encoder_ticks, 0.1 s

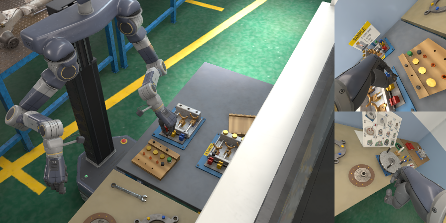R joints 107 54 -77 111 34 -83 39, 356 -522 222, 0 0 -100, 67 -75 0, 10, tips 18 29 106, 18 65 108, 6 43 74, -10 40 66, -21 39 59. L joints 20 24 -73 99 -8 -86 56, 446 17 100, 0 3 -100, -100 -4 0, 0, tips 20 -37 125, 16 -57 126, 6 -44 64, -10 -41 57, -22 -41 52. Torso joints 619. Base. Camera 1122 -849 1358, -43 55 -71, 80 60 -2
3262,2657,1167,3312,2437,1100,2489,10,18,29,106,18,65,108,6,43,74,-10,40,66,-21,39,59,2276,2326,1218,3170,1952,1067,2687,0,20,-37,125,16,-57,126,6,-44,64,-10,-41,57,-22,-41,52,619,0,0,2048

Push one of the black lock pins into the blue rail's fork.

3262,2658,1168,3311,2437,1100,2489,10,18,29,106,18,65,108,6,43,73,-10,40,66,-21,39,59,2477,2281,1161,3228,1986,1131,2520,0,16,-48,121,18,-45,122,6,-45,63,-11,-42,57,-21,-42,51,618,0,0,2048
